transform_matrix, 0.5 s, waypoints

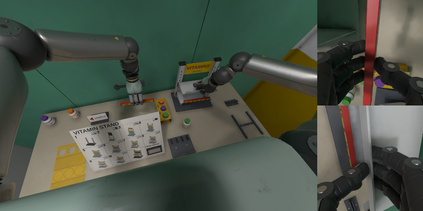R 538 -393 200, 40 -3 -91, 91 -4 40, 0, tips 0 -9 144, 23 6 146, 0 6 146, -23 5 146. L 528 12 226, -18 2 -98, 98 -7 -18, 5, tips 0 12 144, 23 -11 146, 0 -11 146, -23 -10 146. Base. Camera 125 -19 785, 52 -12 -84, -23 -97 0
right matrix: 0.052 0.914 0.403 0.538 0.999 -0.042 -0.034 -0.393 -0.015 0.404 -0.915 0.200; gripper: 0.000; thumb: 0.000 -0.009 0.144; index: 0.023 0.006 0.146; middle: 0.000 0.006 0.146; ring: -0.023 0.005 0.146
left matrix: 0.068 0.982 -0.178 0.528 0.998 -0.065 0.024 0.012 0.012 -0.179 -0.984 0.226; gripper: 0.005; thumb: 0.000 0.012 0.144; index: 0.023 -0.011 0.146; middle: 0.000 -0.011 0.146; ring: -0.023 -0.010 0.146
base: 0.000 0.000 0.000

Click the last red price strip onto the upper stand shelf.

right matrix: 0.052 0.900 0.432 0.536 0.999 -0.042 -0.032 -0.394 -0.010 0.433 -0.901 0.194; thumb: 0.000 0.019 0.128; index: 0.023 -0.014 0.134; middle: 0.000 -0.018 0.131; ring: -0.023 -0.017 0.132
left matrix: 0.069 0.982 -0.178 0.527 0.998 -0.065 0.025 0.011 0.012 -0.179 -0.984 0.226; gripper: 0.000; thumb: 0.000 -0.021 0.123; index: 0.023 0.008 0.137; middle: 0.000 0.009 0.136; ring: -0.023 0.011 0.136
